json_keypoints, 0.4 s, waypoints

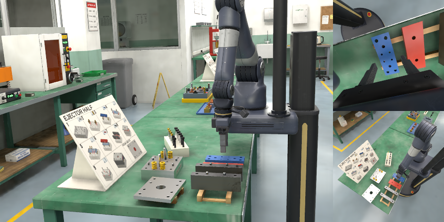R 149 295 81, 0 -1 -100, 1 100 -1, 70. Base. Camera 6 1712 531, 25 -95 -21, -97 -24 -5
{"arm": {"points": [149.1, 296.2, 200.8, 148.4, 249.9, 81.3, 149.0, 339.8, 80.3]}, "base": [0.0, 0.0, 0.000]}

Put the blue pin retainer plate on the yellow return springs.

{"arm": {"points": [147.7, 289.4, 151.5, 147.0, 243.2, 32.0, 147.6, 333.1, 31.0]}}
